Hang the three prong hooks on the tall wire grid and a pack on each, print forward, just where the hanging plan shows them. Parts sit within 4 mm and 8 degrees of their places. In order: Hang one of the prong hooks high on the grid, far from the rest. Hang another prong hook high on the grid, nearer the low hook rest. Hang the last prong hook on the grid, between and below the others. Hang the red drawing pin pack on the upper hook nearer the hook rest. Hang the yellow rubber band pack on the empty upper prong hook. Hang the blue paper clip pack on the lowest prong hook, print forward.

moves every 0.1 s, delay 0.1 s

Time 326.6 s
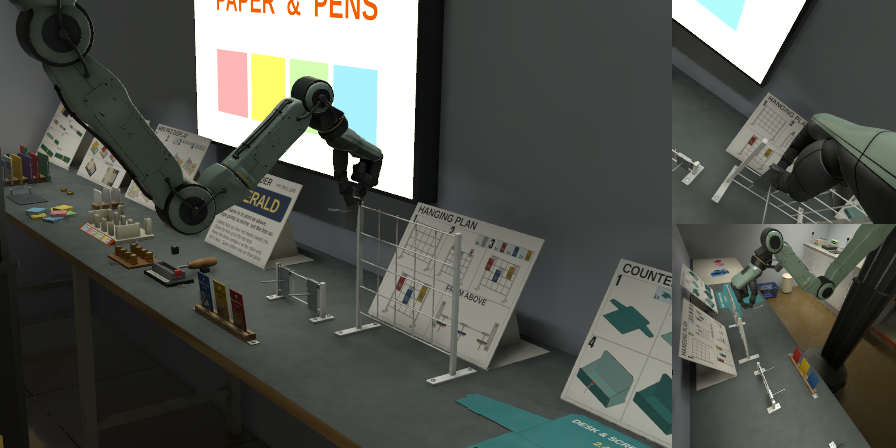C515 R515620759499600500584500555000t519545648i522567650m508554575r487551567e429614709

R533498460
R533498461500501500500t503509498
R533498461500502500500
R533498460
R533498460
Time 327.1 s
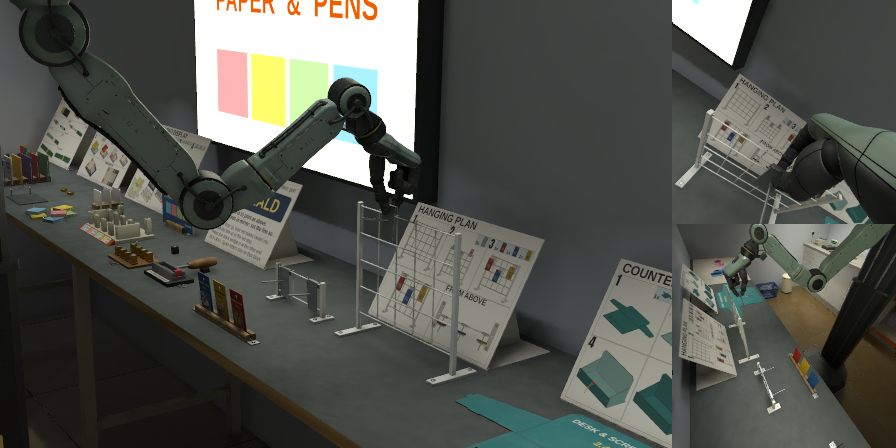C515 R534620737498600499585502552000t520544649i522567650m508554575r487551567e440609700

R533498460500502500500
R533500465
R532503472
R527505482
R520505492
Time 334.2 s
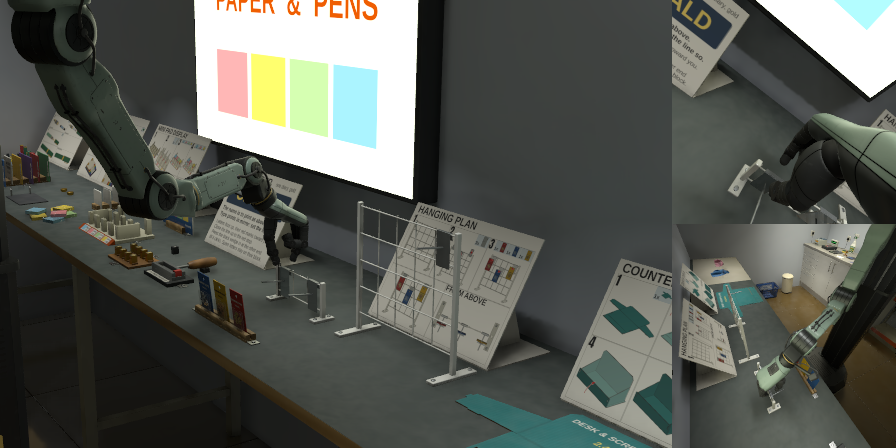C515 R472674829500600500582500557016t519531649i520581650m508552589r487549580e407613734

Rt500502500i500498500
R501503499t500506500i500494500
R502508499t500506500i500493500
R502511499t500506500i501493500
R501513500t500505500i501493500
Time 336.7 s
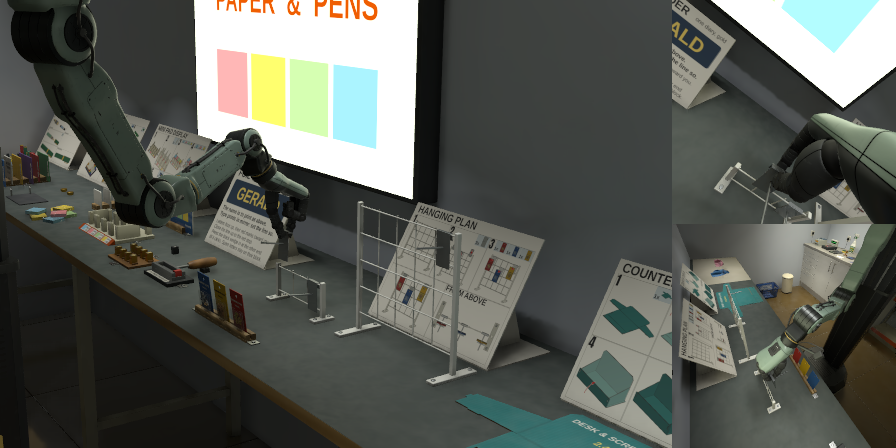C515 R474654821501600501582498557000t519544649i522566651m508554576r487551568e406616728

R519467466
R519467466
R519467466
R520468466
R523470466499501501500
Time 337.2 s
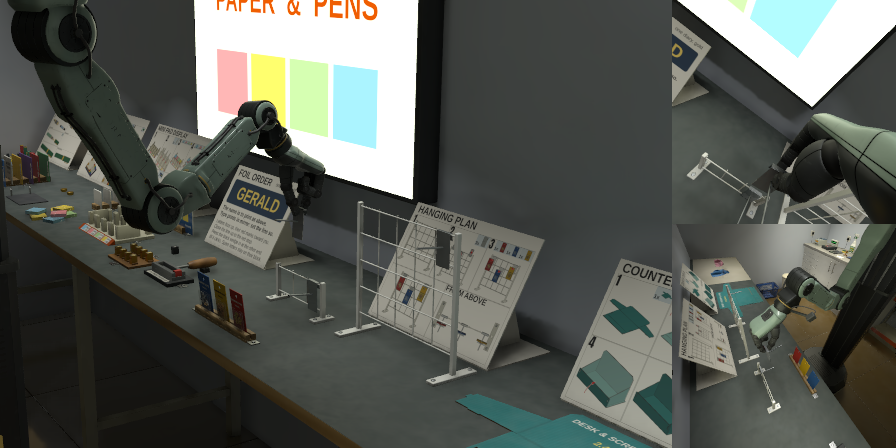C515 R484635802501600501582498557000t519544649i522566651m508554576r487551567e411618722

R526473465
R529477464499502501500
R532482465499503501500
R536487466499503501500
R538492467499503501500
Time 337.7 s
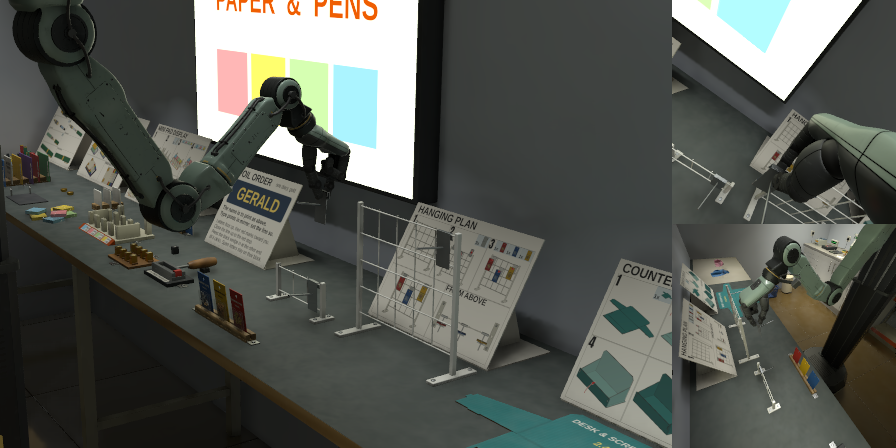C515 R498621783500600501584500555000t519544649i522566651m508554576r487551567e422615718

R538497472499503500500
R536502478499503500500
R529504486
R520505493
R510504497
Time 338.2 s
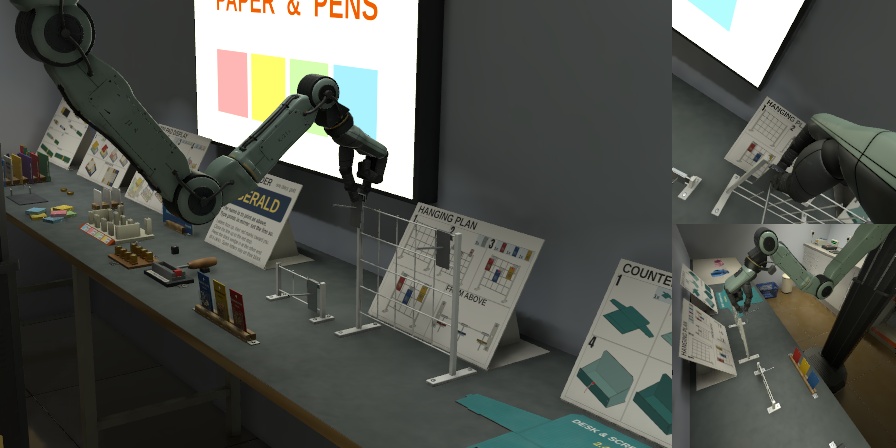C515 R518621769498600500586502551000t519544649i522566651m508554576r487551567e433610714

R503501499
hold
hold
R504502503501501498500
R508505506501501497500
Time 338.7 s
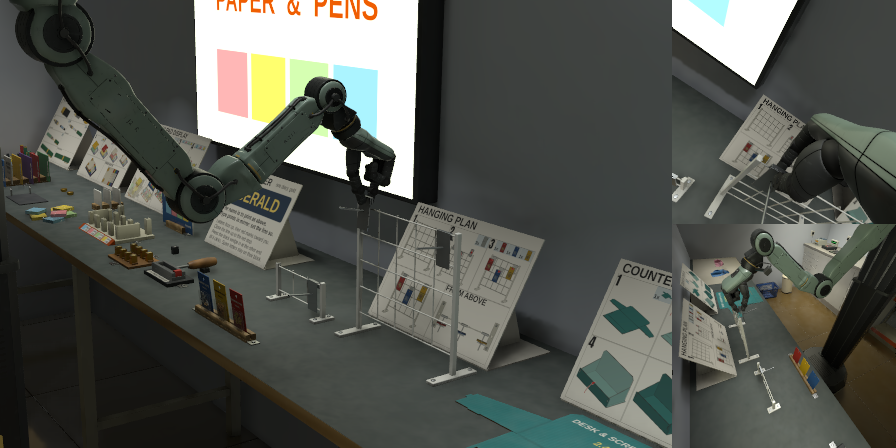C515 R520622769499600500586501551000t519544649i522566651m508554576r487551567e434609714

R505508505501501498500
R502510502
R500509500
R499507499501500499500
R499506499502500498500
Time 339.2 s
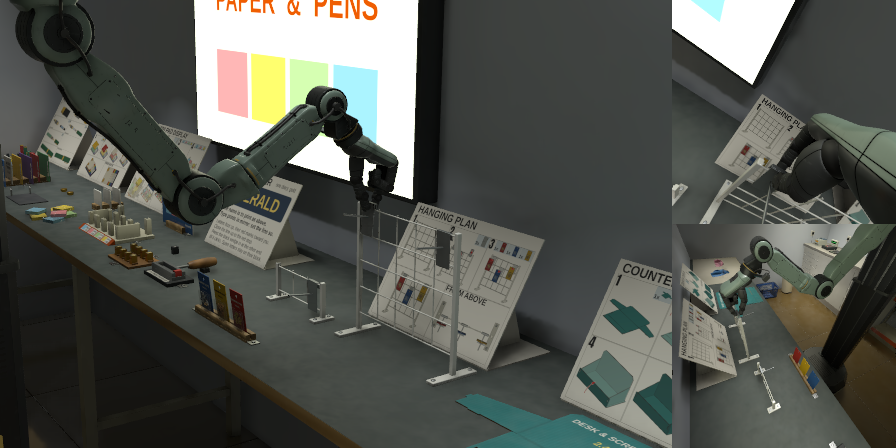C515 R523626770501600501587498550000t519543649i522566651m508554576r487551567e432610714

R499504499502500497500
R499502500t503509498
R499502500501500498500
hold
hold
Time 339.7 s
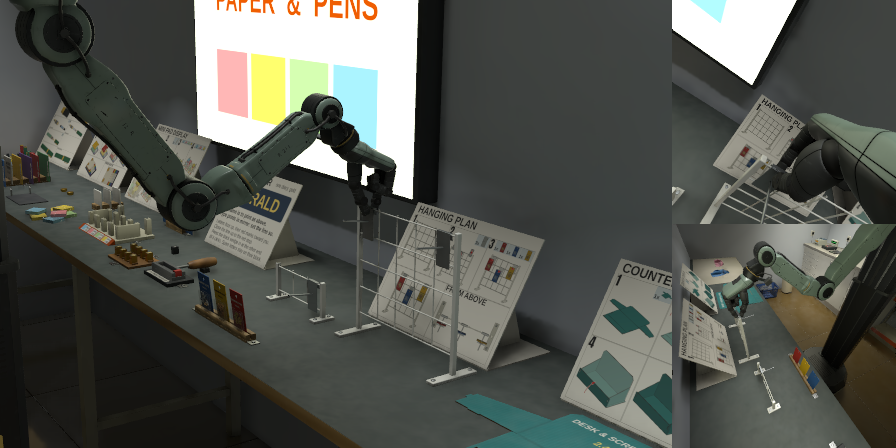C515 R523628770505600504587493550000t520543649i522566651m508554576r487551567e429613712

hold
R500500500499500500500t502507498i501493498
R500500500499500499500t500502499i500498499
R500500500499500499500t500499500i500501500
hold
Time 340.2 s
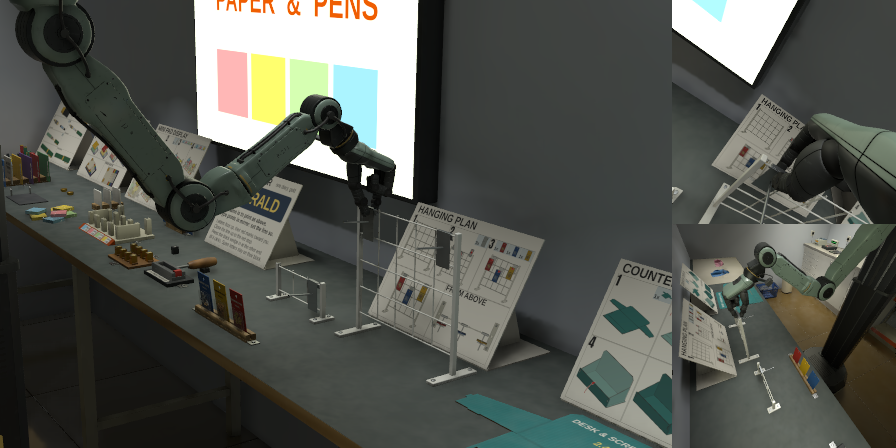C515 R523628770507600503587493550000t519543649i522567651m508554576r487551567e429613712

Rt500499500
Ri500501500
Rt500497500i499503500
R500499500t501494500i499508499m500499503r500499503
R500491500501500501500t500495500m500497505r500497507
R498482501502499501500t500498500i499504500m500499508r500497508
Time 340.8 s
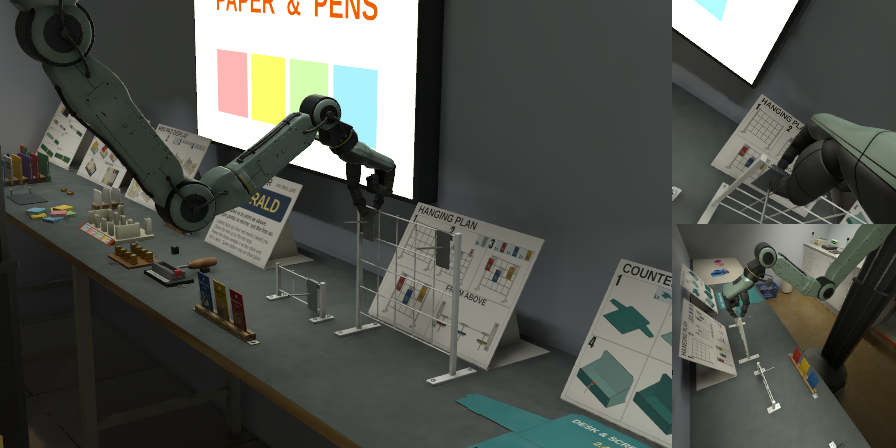C515 R523628770506600503587493550006t520537649i521572650m508553578r487550569e429613712

R490479504501495499500t500501500i500501500m500500505r500499507
R481483508500491497500m500500503r500500505
R473492513500487496500m500500503
R468500516501484495500r500500502
R466504516501483495500m500500503
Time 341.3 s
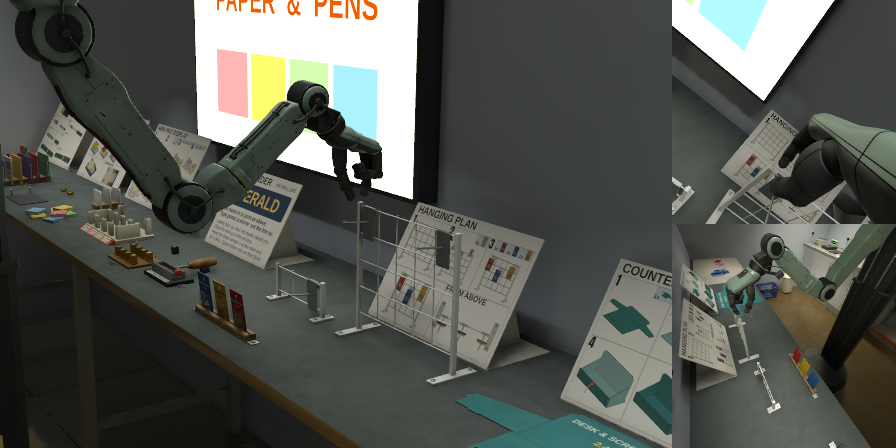C515 R513620775511599506577488563007t520537649i521575650m508552586r487548579e427614713

R467504515501483495500m500500503
R468505516500483495500
R469507515500483495500m500501502
R472509514500484493500
R476511513500484492500
